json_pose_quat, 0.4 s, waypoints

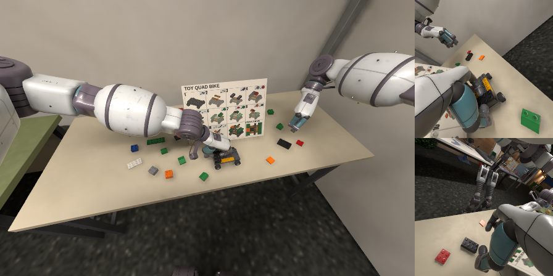R 724 -356 127, 0 -1 -100, -85 53 -1, 26, tips 24 26 133, 25 90 135, 9 55 93. L 572 4 47, 10 8 -99, -29 96 4, 13, tips 24 -34 133, 26 -80 136, 9 -55 79. Base. Head 6 51. Camera 219 8 605, 63 7 -77, 11 -99 0
{"right": {"position": [0.724, -0.356, 0.127], "rotation": [0.001, 0.483, -0.876, 0.005], "gripper": 0.026, "thumb": [0.024, 0.026, 0.133], "index": [0.025, 0.090, 0.135], "middle": [0.009, 0.055, 0.093]}, "left": {"position": [0.572, 0.004, 0.047], "rotation": [0.056, -0.147, 0.987, 0.030], "gripper": 0.013, "thumb": [0.024, -0.034, 0.133], "index": [0.026, -0.080, 0.136], "middle": [0.009, -0.055, 0.079]}, "base": [0.000, 0.000, 0.000], "head": [0.109, 0.885]}

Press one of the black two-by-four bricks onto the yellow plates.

{"right": {"middle": [0.008, 0.054, 0.093]}, "left": {"position": [0.573, 0.005, 0.045], "rotation": [0.025, -0.142, 0.989, 0.026], "gripper": 0.000, "thumb": [0.025, -0.046, 0.129], "index": [0.028, -0.066, 0.130]}}
